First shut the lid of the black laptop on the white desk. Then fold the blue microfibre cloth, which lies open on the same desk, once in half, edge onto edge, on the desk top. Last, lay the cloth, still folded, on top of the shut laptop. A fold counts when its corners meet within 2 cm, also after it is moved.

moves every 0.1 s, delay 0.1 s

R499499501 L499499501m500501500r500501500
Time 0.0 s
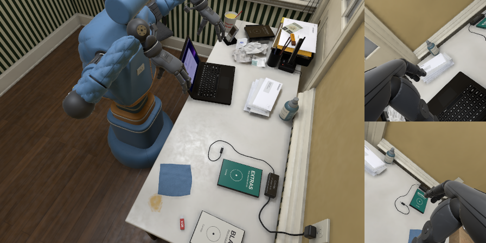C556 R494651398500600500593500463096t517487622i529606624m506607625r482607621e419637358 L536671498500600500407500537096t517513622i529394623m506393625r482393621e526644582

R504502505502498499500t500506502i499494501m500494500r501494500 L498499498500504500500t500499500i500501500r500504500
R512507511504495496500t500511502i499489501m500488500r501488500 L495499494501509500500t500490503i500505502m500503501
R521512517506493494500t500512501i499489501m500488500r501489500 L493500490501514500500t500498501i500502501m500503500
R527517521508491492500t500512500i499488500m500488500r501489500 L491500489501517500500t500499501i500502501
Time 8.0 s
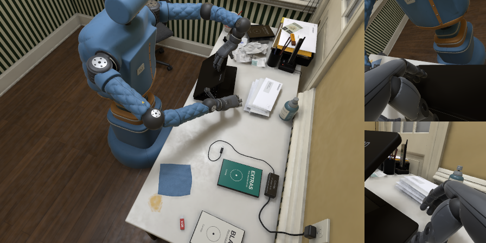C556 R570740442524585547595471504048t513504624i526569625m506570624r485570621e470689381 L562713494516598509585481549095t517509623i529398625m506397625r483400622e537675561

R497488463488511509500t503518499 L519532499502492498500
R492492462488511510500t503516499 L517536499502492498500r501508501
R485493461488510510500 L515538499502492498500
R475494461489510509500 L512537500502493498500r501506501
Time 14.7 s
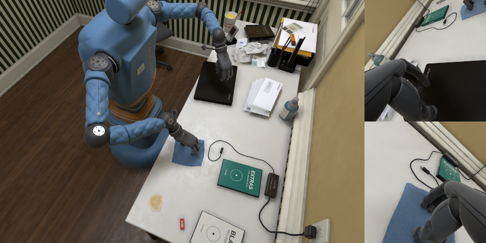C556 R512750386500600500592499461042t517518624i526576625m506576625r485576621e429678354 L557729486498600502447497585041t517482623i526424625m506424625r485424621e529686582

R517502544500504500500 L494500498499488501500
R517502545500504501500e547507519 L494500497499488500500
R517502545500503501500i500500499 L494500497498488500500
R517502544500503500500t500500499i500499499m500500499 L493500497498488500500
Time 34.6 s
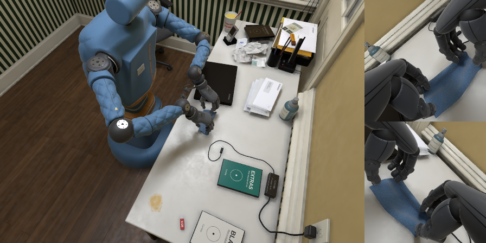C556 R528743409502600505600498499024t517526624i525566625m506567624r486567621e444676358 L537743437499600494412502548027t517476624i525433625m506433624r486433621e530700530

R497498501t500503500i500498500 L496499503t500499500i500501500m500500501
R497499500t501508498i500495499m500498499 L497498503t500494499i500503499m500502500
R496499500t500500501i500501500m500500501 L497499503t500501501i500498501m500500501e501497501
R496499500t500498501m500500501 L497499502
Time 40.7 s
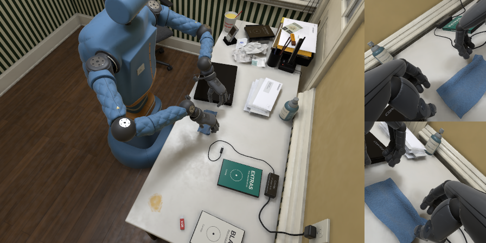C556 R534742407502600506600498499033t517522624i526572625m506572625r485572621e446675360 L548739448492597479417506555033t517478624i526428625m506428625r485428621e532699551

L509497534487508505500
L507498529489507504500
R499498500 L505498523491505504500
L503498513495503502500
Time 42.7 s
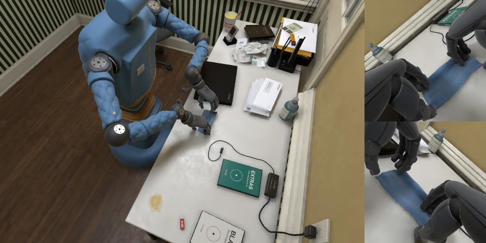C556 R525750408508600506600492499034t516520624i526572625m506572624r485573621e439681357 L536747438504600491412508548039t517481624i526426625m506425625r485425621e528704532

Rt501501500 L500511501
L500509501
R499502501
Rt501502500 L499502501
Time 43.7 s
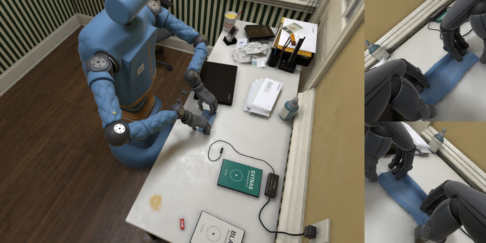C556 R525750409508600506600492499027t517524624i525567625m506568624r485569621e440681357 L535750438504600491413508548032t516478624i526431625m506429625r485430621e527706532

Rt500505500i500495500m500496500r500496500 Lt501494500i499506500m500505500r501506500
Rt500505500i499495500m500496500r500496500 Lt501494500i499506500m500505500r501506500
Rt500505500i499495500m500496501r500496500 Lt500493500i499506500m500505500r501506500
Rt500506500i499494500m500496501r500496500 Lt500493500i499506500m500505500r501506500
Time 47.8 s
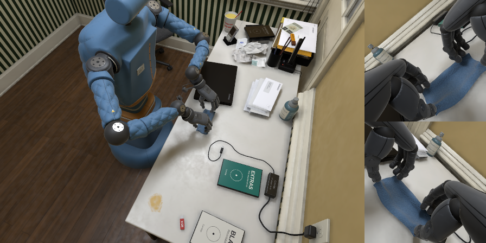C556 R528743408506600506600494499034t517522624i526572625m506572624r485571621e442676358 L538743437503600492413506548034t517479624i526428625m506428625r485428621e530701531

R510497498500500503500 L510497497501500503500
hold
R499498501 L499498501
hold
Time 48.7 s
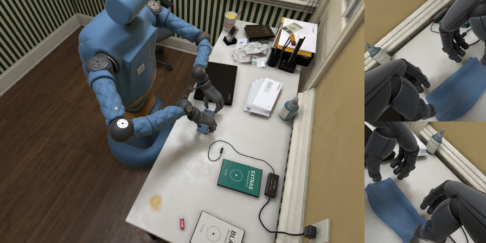C556 R531742407502600506600498499034t517522624i526572625m506572624r485572621e444675359 L542742436499600494412502548034t517479624i526428625m506428625r485428621e530700530

hold
R503501501500500503500t500505500i500495500m500495500r500496500 L503500499502500502500t500495500i500504500m500504500r500504500
R507503501500500505500 L507502497503500504500i500502500m500501500
R508506501500500505500t500502500i500499500m500501500 L507507497502500504500t500498500m500502500r500502500
R505510501500500504500t500506499i500497499m500499500 L504511499501500503500t500497500i500501500m500501500r500501500
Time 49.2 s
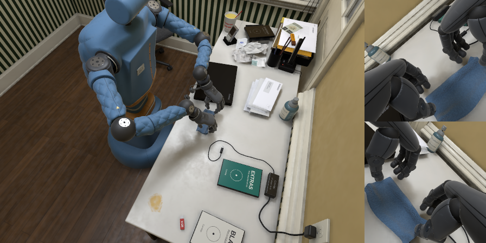C556 R533744407497600506600503499026t517526624i525568625m506568624r486568621e448675360 L544743435495600496412498548028t517475624i526431625m506430625r485431621e529699528

R501512502t500501500i500499500e509503505 L501512500501500502500t500492498i500505499m500503499r500501500
R500512502t500503499i500497499 L500511501t500499500i500501500m500501500
R500509501t501507498i500495499m500497499 L500510501t500502500i500501500
R499507500t500498500i500501500m500499500 L500508501
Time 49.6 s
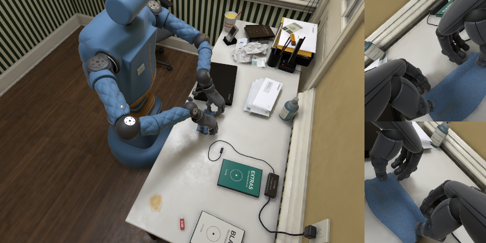C556 R534749407495600506600505499021t517529623i525566624m506568624r486568621e450676362 L544749435493600498412495548022t517471623i525433624m506432624r486432621e528702527

R499503501 L499504501
R499501501
hold
Rt500498501m500501501
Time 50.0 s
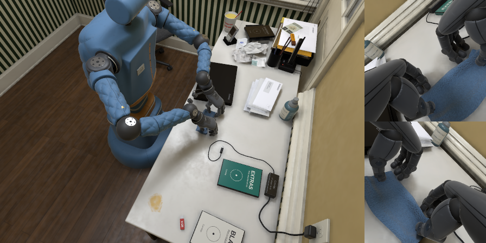C556 R534751407495600506600505499023t517527623i525567624m506566624r486568621e450677362 L545750434493600498412495548024t517473623i525433624m506432624r486432621e528702527

Rt500500501i500498500m500499501r500498500 Lt500499500i500502500m500503500r500503500
Rt500503500i500496500m500496500r500496500 Lt500497500i500504500m500505500r500505500
Rt500504500m500496500r500495500 Lr500505500
Rt500505500i500496500m500495500r500495500 Lt500497500i500504500m500505500r500505500
Ri500496500m500496500r500495500 Lt500497500i500504500m500505500r500505500
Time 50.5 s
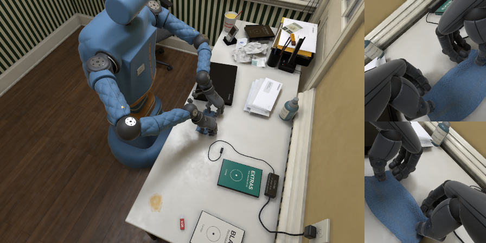C556 R534751407495600506600505499016t517530624i525563624m506562624r486563621e450677362 L544751434493600498412495548017t517471623i525437624m506437624r486438621e528702527

Rt500505500i500496500m500496500r500495500 Lt500497500i500504500m500505500r500505500
Rt500505500i500496500m500496500r500495500 Lt500496500i500504500m500505500r500505500
Rt500505500i500496500m500496500r500495500 Lt500496500i500504500m500505500r500505500
Rt500506500i500496500m500495500r500495500 Lt500496500i500504500m500505500r500505500
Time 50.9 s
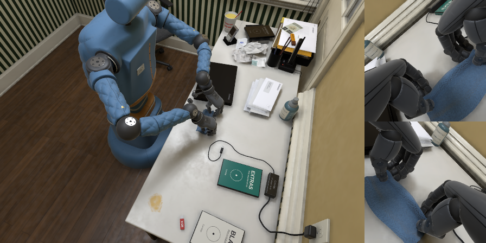C556 R534750407495600506600505499007t517534624i524558625m506557624r487556621e450677362 L544750434493600498412495548009t517468623i525442625m506444625r487444621e528702527

Rt500506499i500495500m500495500r500495500 Lt500495500i500505500m500505500r500505500
Rt500507499i500495500m500495500r500495500 Lt500495500i500505500m500505500r500505500
Rt500501500i500495500m500494500r500495500 Lt500494500i500505500m500506500r500505500
Ri499494499m500494499r500496500 Lt500498499i499506499
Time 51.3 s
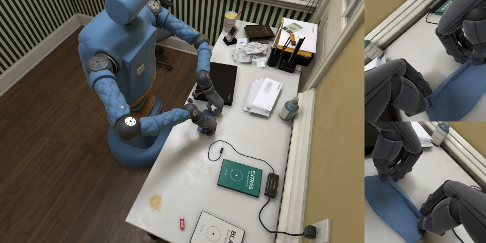C556 R534750407495600506600505499001t517536624i524553625m506553626r487550621e450677362 L544750434493600497412495548003t517467625i524447625m506448626r487450621e528702527

Rt500503499m500496499 Lt500496499m500503499
Rt501512497i500496498m500497498 Lt501488497i500505498m500504498
Rt501518494i499493497m500495497 Lt501481495i499507497m500505497
Rt502523492i499490496m500494496 Lt502477492i499509496m500507496
hold
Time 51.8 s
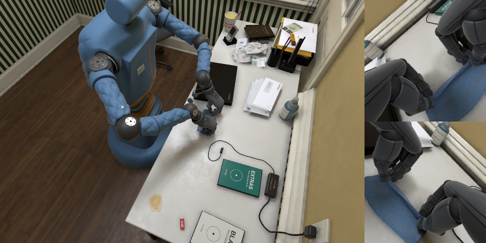C556 R534750407495600506600505499000t517537624i524551625m506552625r487548621e450677362 L544750434493600497412495548000t517465624i524450624m506449626r487452621e528702527

Li499509496
hold
hold
R497493501 L498492503t502479493
R496484503 L497483504e504490501
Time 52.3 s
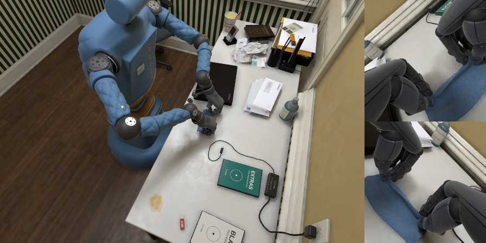C556 R534750407495600506600505499000t516537624i524551625m506552625r487548621e450676362 L544750434493600497412495548000t517465624i524449624m506449626r487452621e528702527

R497476504 L497476504
R497474504 L496474504
R496478503 L496478503
R497482503 L498482502
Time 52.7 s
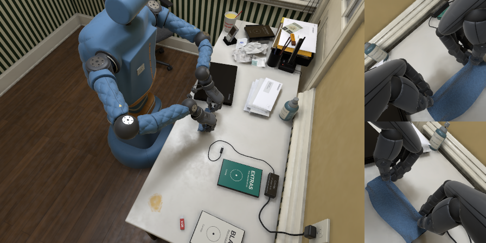C556 R533741408495600506600505499000t516537624i524552625m506552625r487548621e449672361 L543741436493600497412495548000t517464624i524449624m506449626r487452621e530697528

R498489502 L498489502
hold
L499499501
hold
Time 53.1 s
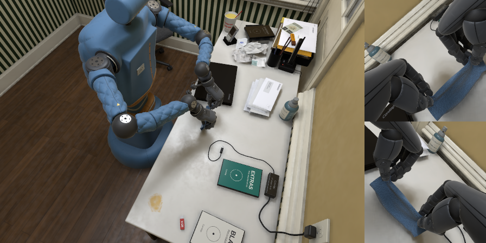C556 R532738409495600506600505499000t516537624i524552625m506552625r487548621e448671360 L543737436493600498412495548000t517464624i524449624m506449626r487452621e531696528

hold
hold
R502492511500499500500 L502491511
R505485522 L505484522500499500500
R508482534500498500500 L508483535500498500500
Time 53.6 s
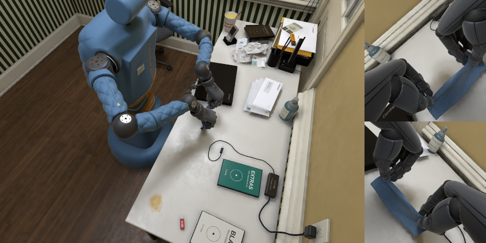C556 R533736411495600506600505500000t516537624i524552625m506552625r487548621e451670362 L543735439493600498412495548000t517464624i524449624m506449626r487452621e532695532

R509484542500498500500 L508485544500498500500e508494539
R509489549500498500500 L506490550500498500500e506495545
R507494552499498500500 L505493553500497500500e503497548
R505496553500498500500 L503497554e499499550
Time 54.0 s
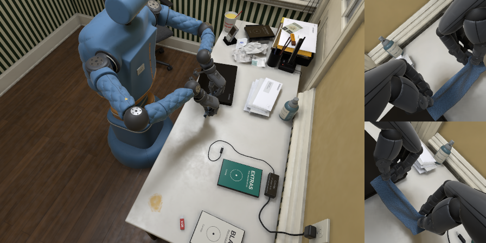C556 R537731430494600506600505503000t516537624i524552625m506552625r487548621e464668371 L546730458493600497411495545000t516464624i524449624m506449626r487452621e534693551

R504496553500497500500 L502497553500498500500e495498550
R505497552500497500500 L502497553501497500500e491496550
R506498552500498499500 L504497553501497500500e488494550
R509498549500498499500 L507498550500498500500e485492548
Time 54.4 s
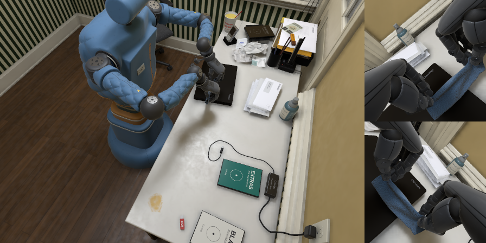C556 R539730453494600505600506507000t516537624i524552625m506552625r487548621e476668385 L548729481494600497409496541000t516464624i524449624m506448626r487452621e530691574

R512500545500497500500 L509500546500498501500
R513502540 L512502541500498501500
R513505536500498500500 L512505536501498500500
R513508528 L512509528
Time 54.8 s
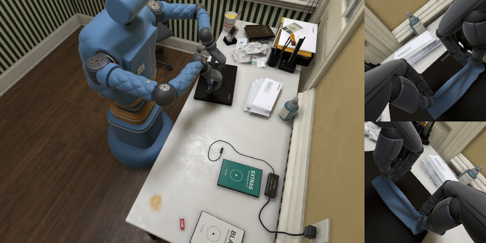C556 R545731472493600505599506510000t516537624i524552625m506552625r487548621e485670401 L552730501493600496408495538000t516464624i524449624m506448626r487452621e523688592

R512512519501499499500 L511512520501499500500
R514514508 L513514509
R515514499 L515514501
R514514496 L515513497
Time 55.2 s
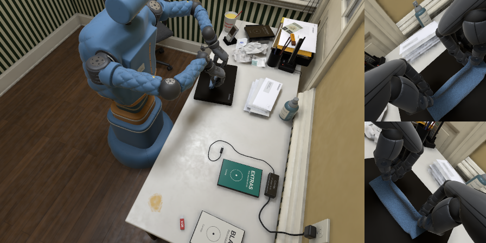C556 R551736480494600505599506511000t516537624i524552625m506552625r487548621e488674408 L558736508493600497407495537000t516464624i524449624m506448626r487452621e520689595

R513512496 L513512496
R510510497 L510511497
R508509497 L507509497
Re500509503 L504504498
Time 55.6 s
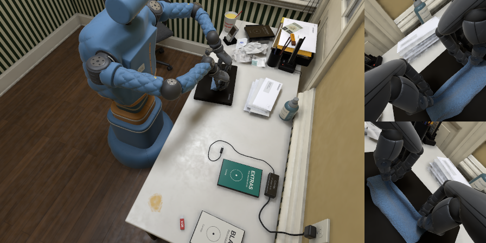C556 R557742478494600506599506511000t516537624i524552625m506552625r487548621e488677411 L564742507493600497407494537000t516464624i524449624m506448626r487452621e521692593

R500501499
hold
hold
L499499500
hold
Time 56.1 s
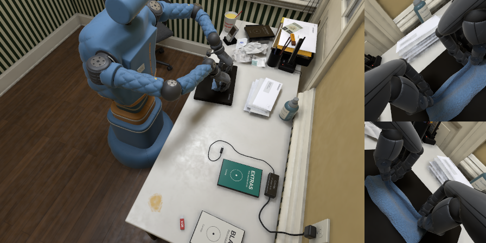C556 R558743478494600506599505511000t516537624i524552625m506552625r487548621e488679411 L565743506493600497407495537000t516464624i524449624m506448626r487452621e521692592

R498498499 L499499499
R498498498
L499498499
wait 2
R499498499t502520493i499490496m500493497 L499498499
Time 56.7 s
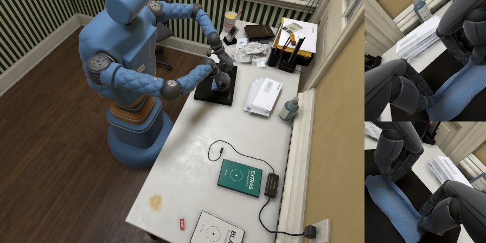C556 R558743478494600506599505511000t516537624i524552625m506552625r487548621e488679411 L565743506493600497407495537000t516464624i524449624m506448626r487452621e521692592

R499497499t502511496i500498498m500500499r499507501 L499497499t502489496i500501499m500500498r499493501
R498496499t501494499i501512501m500512500r499516501 L499496500t501505499i501485501m500485500r499484501
R498496500t500481500i502522500m500524501r498527502 L498496500t500517500i502480501m500482500r498472501
R499496500t500478500i502521500m500520500r498519500 L498496500t500521500i502483500m500479499r498482499
R499496500t500485500m500512499r499509498 L499496499t500514500i501487499m500488499
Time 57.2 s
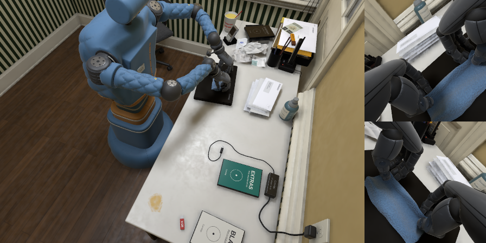C556 R558742478494600506599505511025t517527624i525567625m506569626r485569623e488678411 L565742506493600497407495537023t517473624i525434625m506433626r485431622e521692592

Rt500495500r500504498 L499496499r500496499
R498495499t500499500 L499495500t500501500e502496500
R498490498 L499490502
R498484497 L500483504
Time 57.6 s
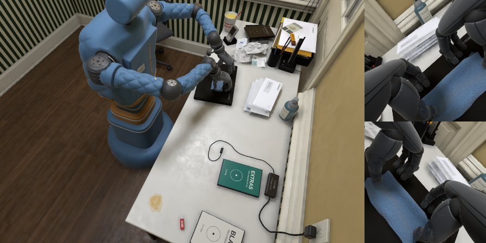C556 R558741477494600505599505511042t517518624i526576625m506576625r485575621e488677410 L565740506493600497407495537041t517482623i526425624m506424625r485425621e522690593

R496477494 L500476507
R494472489 L501473511
R490473479501502500500 L501476516499501500500
R487477469501503499500 L501481521499502500500
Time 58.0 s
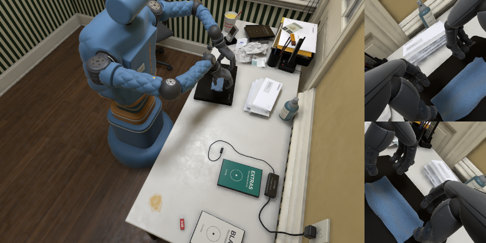C556 R556731474494600506599505511042t517518624i526576625m506576625r485576621e486671404 L566731510493600497407495537041t517482624i526424624m506424625r485424621e520685597

R484481462501505499500 L500485524498504500500
R482485459502506499500 L499489525498505500500
R481490457502506499500 L500492526497504500500
R481493455502506499500 L500494527497504500500
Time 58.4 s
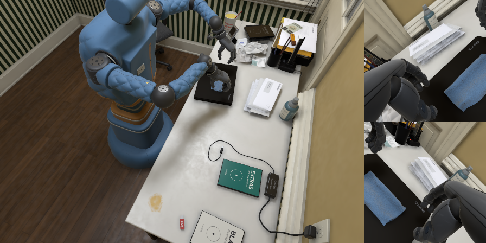C556 R550724457497600509600503503042t517518624i526576625m506576625r485576621e478668387 L566726521493600494410496543041t517482624i526424624m506424625r485424621e512680607

R481494454502506500500 L500496529498504500500
R480496452502506500500 L501496531498505500500
R479497451502506499500 L501496531497505500500
R479497452502506499500 L500497530497504500500
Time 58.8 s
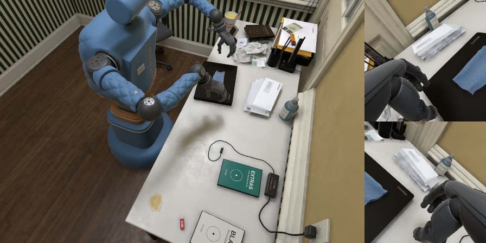C556 R542722437499599512600502494042t517518624i526576625m506576625r485576621e464668371 L567724534492599491413498549041t517482624i526424624m506424625r485424621e502675615

R481498456502506499500 L500497528498504500500
R483499461502506499500 L501498526498504500500
R487499468501504500500 L501499521498503500500
R490498477501503500500 L500499515499502500500
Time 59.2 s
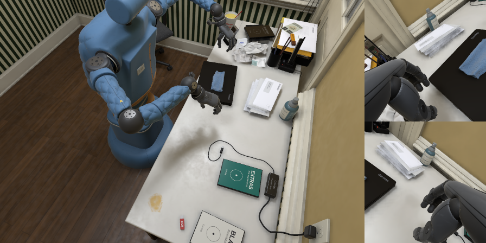C556 R534722419502599515599500485042t517518624i526576625m506576625r485576621e450669361 L567724545492599487416500554041t517482624i526424624m506424625r485424621e495671620

R494498488 L499499507
hold
hold
hold
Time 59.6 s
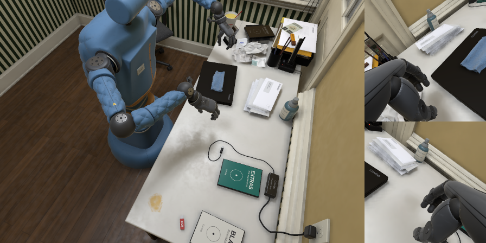C556 R533722414502599516599500483042t517518624i526576625m506576625r485576621e447669359 L568724548492599487417500555041t517482624i526424624m506424625r485424621e494670620

L499498500
hold
hold
hold
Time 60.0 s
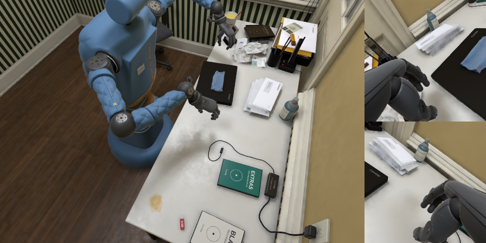C556 R533722414502599516599500483042t517518624i526576625m506576625r485576621e447669360 L568724548492599487417500555041t517482624i526424624m506424625r485424621e494670620

hold
hold
